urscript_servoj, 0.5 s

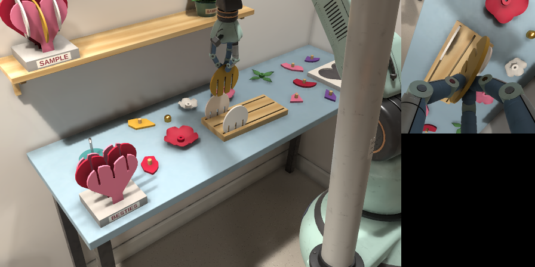R joints 11 31 85 1 57 -10, 538 -108 997, 0 0 -100, 100 -3 0, 1, tips 0 -12 146, 6 4 145, -5 4 146. Torso joints 286. Base. Camera -262 655 1545, 62 -52 -59, -64 -77 1
servoj([0.1960, 0.5377, 1.4855, 0.0260, 0.9954, -0.1762])
rq_move(253)
set_thumb([0.000, -0.012, 0.146])
set_index([0.006, 0.004, 0.145])
set_middle([-0.005, 0.004, 0.146])
set_torso([0.286])
set_base([0.000, 0.000, 0.0000])

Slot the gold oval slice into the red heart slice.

servoj([0.0416, 0.4211, 1.5157, -0.0081, 1.0906, -0.3605])
rq_move(255)
set_thumb([0.000, 0.002, 0.140])
set_index([-0.008, -0.005, 0.135])
set_middle([0.009, -0.005, 0.136])
set_base([0.000, 0.000, -0.0001])
